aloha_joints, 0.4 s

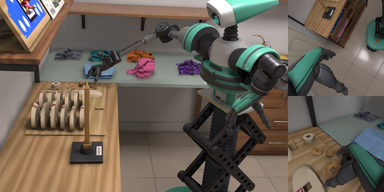R joints 41 89 -72 67 55 -20 108, 426 -747 67, 50 8 -86, 14 -99 -2, 59, tips 15 -4 125, 15 97 125, 6 43 74, -10 40 66, -21 39 60. L joints 70 97 -41 97 108 -102 -43, 338 494 362, -23 27 -93, -60 72 36, 96, tips 15 12 123, 21 -106 124, 4 -106 125, -13 -107 122, -28 -104 102. Torso joints 284. Base. Camera 1141 1220 910, -44 -80 -41, -88 46 6
[1.215, 1.689, -0.724, 1.700, 1.893, -1.773, -0.758, 1.00, 0.015, 0.012, 0.123, 0.021, -0.106, 0.124, 0.004, -0.106, 0.125, -0.013, -0.107, 0.122, -0.028, -0.104, 0.102, 0.719, 1.545, -1.255, 1.167, 0.962, -0.354, 1.885, 0.61, 0.015, -0.004, 0.125, 0.015, 0.097, 0.125, 0.006, 0.043, 0.074, -0.010, 0.040, 0.066, -0.021, 0.039, 0.060, 0.284, 0.000, 0.000, 0.000]

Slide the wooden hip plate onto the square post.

[1.215, 1.688, -0.724, 1.700, 1.893, -1.774, -0.757, 1.00, 0.015, 0.012, 0.123, 0.021, -0.106, 0.124, 0.004, -0.106, 0.125, -0.013, -0.107, 0.122, -0.028, -0.104, 0.102, 0.708, 1.511, -1.260, 1.127, 0.945, -0.334, 1.900, 0.63, 0.015, -0.005, 0.124, 0.015, 0.098, 0.125, 0.006, 0.043, 0.075, -0.010, 0.040, 0.065, -0.021, 0.039, 0.060, 0.284, 0.000, 0.000, 0.000]
